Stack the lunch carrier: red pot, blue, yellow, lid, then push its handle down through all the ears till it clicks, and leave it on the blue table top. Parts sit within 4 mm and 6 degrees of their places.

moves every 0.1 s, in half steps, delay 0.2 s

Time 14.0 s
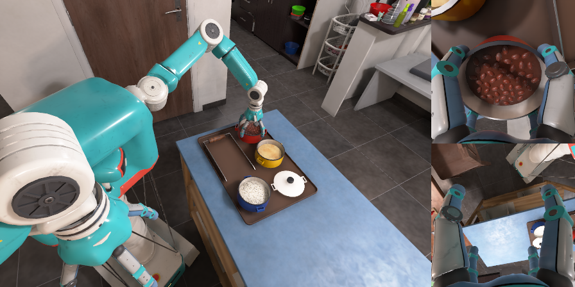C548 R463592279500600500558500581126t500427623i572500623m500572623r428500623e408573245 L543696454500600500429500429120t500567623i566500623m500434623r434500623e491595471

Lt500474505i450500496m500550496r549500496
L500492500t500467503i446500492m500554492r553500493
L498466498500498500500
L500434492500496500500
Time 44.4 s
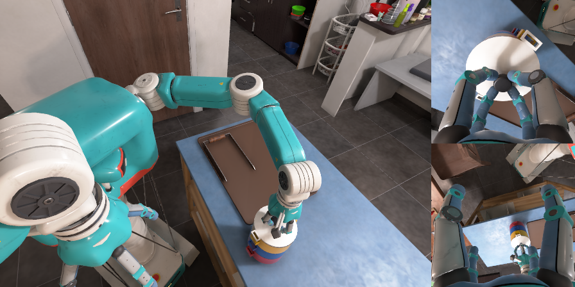C548 R463592279500600500558500581126t500427623i572500623m500572623r428500623e407572245 L545658322500600501405501469025t500519623i519500623m500480623r481500623e522600390

L484460540500478500500t500516500i516500500m500485500r484500500
L478482557500468500500m500487500
L476500565500464500500i508500500
L476510565500464500500
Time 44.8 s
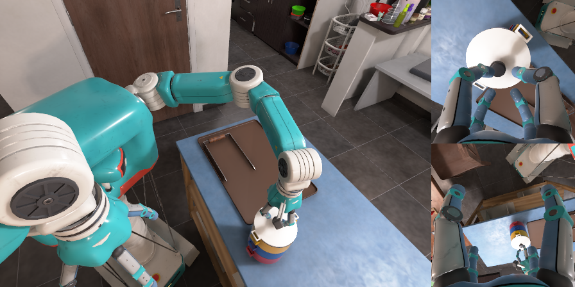C548 R463592279500600500558500581126t500427623i572500623m500572623r428500623e407572245 L543651328501600501410501457049t500532623i531500623m500469623r469500623e522595399

L476516565500464502500
L477520563500464502500t500501501r499500501
L477522563502464500500
L477520563500464500500
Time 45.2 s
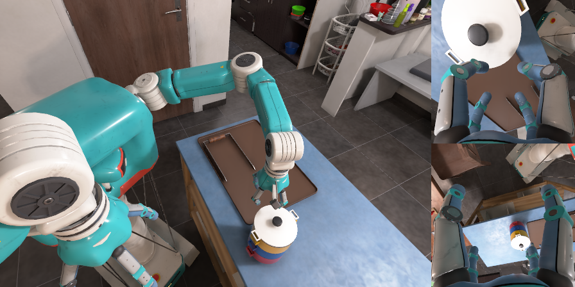C548 R463592279500600500558500581126t500427623i572500623m500572623r428500623e407572245 L538654342501600500425500434059t500536623i536500623m500464623r464500622e523595414

L479518563500464500500e489494561
L479518563500464502500e487492554
L477518563500464502500
L477520563502464500500
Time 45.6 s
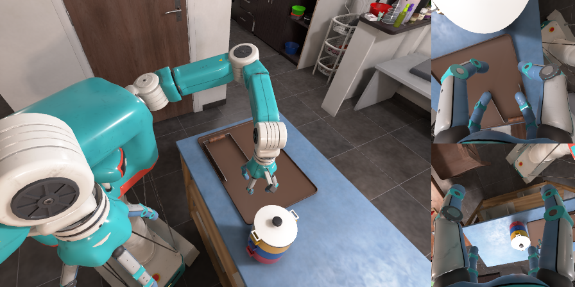C548 R463592279500600500558500581126t500427623i572500623m500572623r428500623e407572245 L533659356501600500446501416060t500537623i536500623m500464623r463500623e521594427

L477520563502464500500
L479520563500464500500
L477520563500464500500
L477520563500464500500
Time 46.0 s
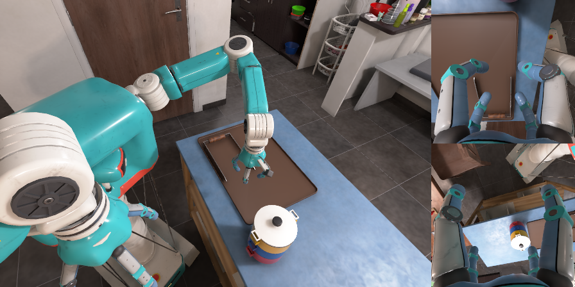C548 R463592279500600500558500581126t500427623i572500623m500572623r428500623e408572245 L528664369500600501472501404060t500537624i536500623m500464623r463500623e516594440

L477518563500464500500
L479518563500464502500
L479520563500464502500
L477520563500464500500
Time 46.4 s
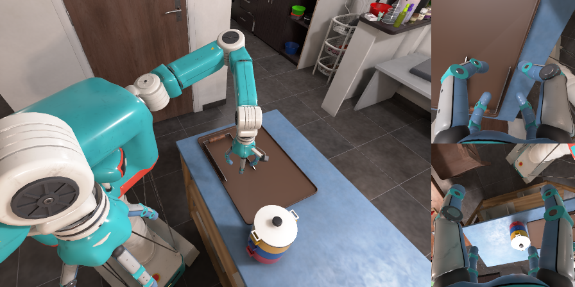C548 R463592279500600500558500581126t500427623i572500623m500572623r428500623e408572245 L523668383501600500499500400060t500537624i536500623m500464623r463500623e509594452

L477520561500464500500
L479520563500464500500
L479520563502464500500
L477520563502464500500
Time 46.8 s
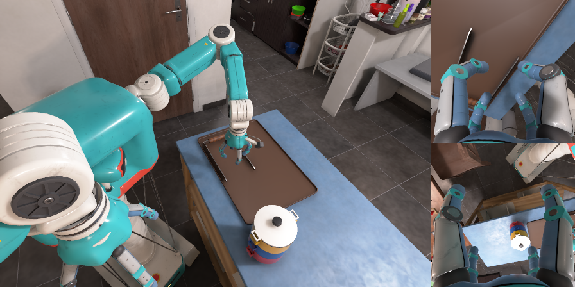C548 R463592279500600500558500581126t500427623i572500623m500572623r428500623e408572245 L518674397500600500527500404060t500537624i536500623m500464623r463500623e500594463

L477520561500464500500
L477520563500464500500
L479520563500464500500
L479520563500464500500
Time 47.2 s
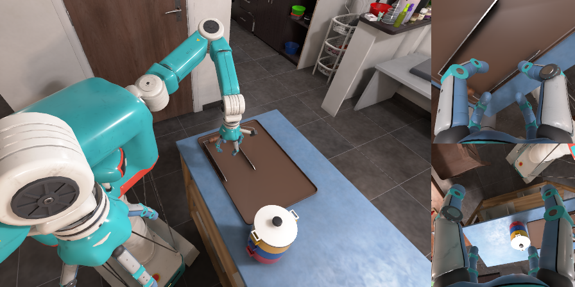C548 R463592279500600500558500581126t500427623i572500623m500572623r428500623e408572245 L513679410500600500553500415060t500537624i536500623m500464623r463500623e489593472

L479518563500464500500e445494527
L477520561500464500500
L477520561500464500500
L477520563500464500500
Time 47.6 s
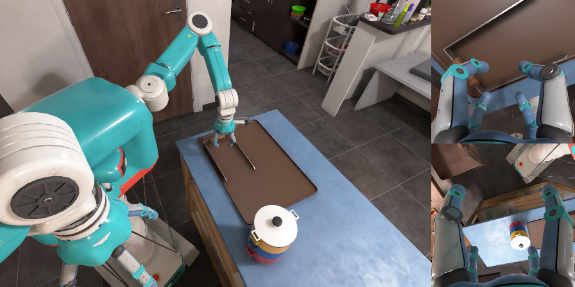C548 R463592279500600500558500581126t500427623i572500623m500572623r428500623e408572245 L508683424500600500574500433060t500537624i536500623m500464623r463500623e477591478

L479520563500464500500
L480522559500464500500
L484530548500470500500
L488534536500478500500
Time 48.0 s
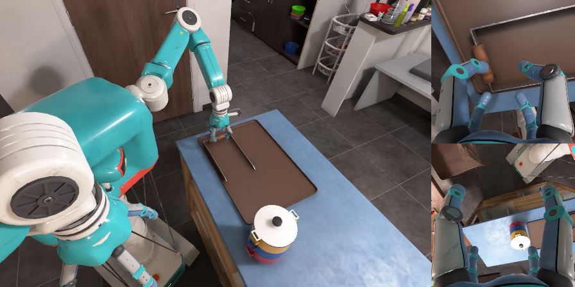C548 R463592279500600500558500581126t500427623i572500623m500572623r428500623e407572245 L503689438500600500590500456060t500537624i536500623m500464623r463500623e467588480

L492522519
L497506505500496500500
hold
hold
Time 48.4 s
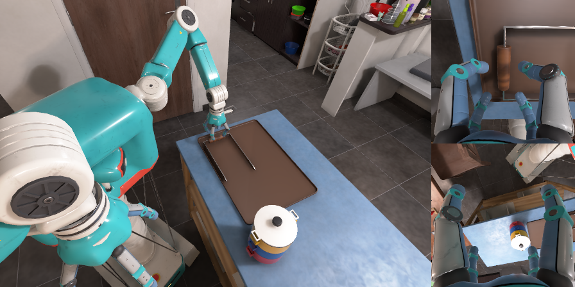C548 R463592279500600500558500581126t500427623i572500623m500572623r428500623e407572245 L501694444500600500595500469060t500537624i536500623m500464623r463500623e468587480

hold
hold
L500498498
hold
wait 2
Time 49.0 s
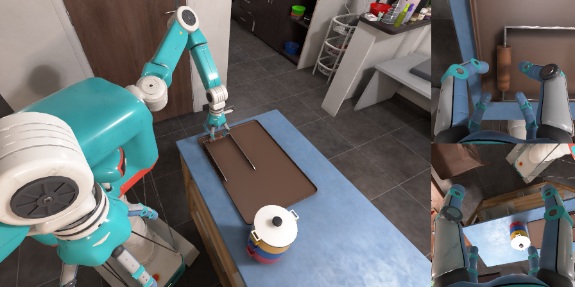C548 R463592279500600500558500581126t500427623i572500623m500572623r428500623e407572245 L501694444500600500595500469060t500537624i536500623m500464623r463500623e468588480

L502510500t500491500i492500501m500508501r509500500
L506524501t500487500i489500501m500512501r513500500
L504534501t500487499i489500500m500512500r513500499
L500534502t500487500i487500500m500513500r513500500
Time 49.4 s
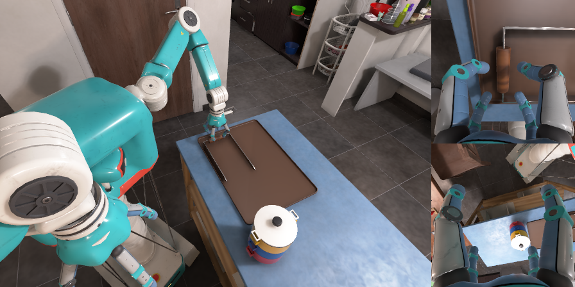C548 R463592279500600500558500581126t500427623i572500623m500572623r428500623e407572245 L501697444500600500595500469048t500530624i531500624m500469624r469500624e471589479

L498526500t500487500i487500500m500514500r513500500
L500518500t500489500i487500500m500513500r512500500
L500512502t500493496i490500495m500512494r509500495
L500512502500500502500t500481487i472500482m500530481r527500482
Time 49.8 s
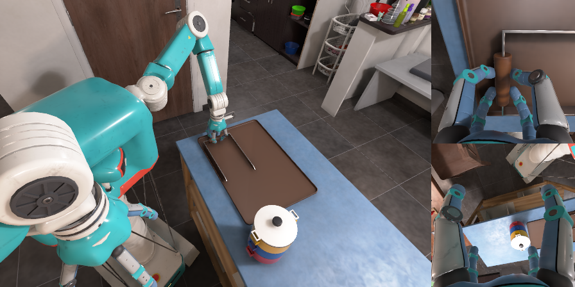C548 R462592279500600500558500581126t500427623i572500623m500572623r428500623e407572245 L502702444501600500595500469030t500520625i523500625m500477625r479500625e477590478

Lt500470476i459500465m500542464r539500465
Lt500468476i458500463m500543462r541500463
Li459500465r540500465
L500504500500500500500t500470478m500542464
